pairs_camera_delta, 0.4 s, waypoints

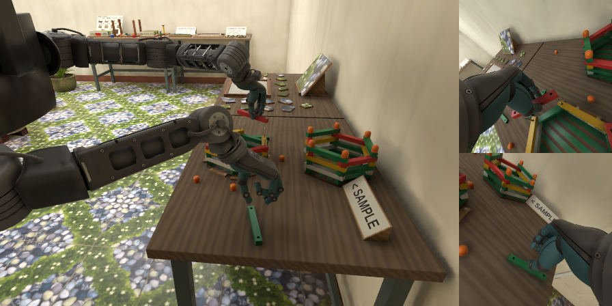R 67 104 663, 1 88 47, 100 -5 7, 27, tips 15 26 124, 24 68 125, 7 68 125, -10 40 66. L 89 -131 957, 1 88 48, -61 39 -69, 11, tips 14 -33 124, 24 -58 126, 6 -59 125, -11 -43 56. Base. Camera 1280, -1 -88 -48

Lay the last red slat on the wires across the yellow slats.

R: position x=+5 y=+7 z=-5 rotation rx=+0.0 ry=+0.1 rz=-0.1 grip=+1 thumb thumb_x=+0 thumb_y=+0 thumb_z=+0 middle middle_x=+0 middle_y=+0 middle_z=+0 ring ring_x=+0 ring_y=+0 ring_z=-1 | L: position x=-1 y=+6 z=-5 rotation rx=+0.0 ry=-1.4 rz=-0.3 grip=-11 thumb thumb_x=+3 thumb_y=-19 thumb_z=-7 index index_x=-2 index_y=+11 index_z=-4 middle middle_x=+0 middle_y=+8 middle_z=-4 ring ring_x=+0 ring_y=+0 ring_z=+0 | base forward=+0 left=+0 turn_left=+0.0
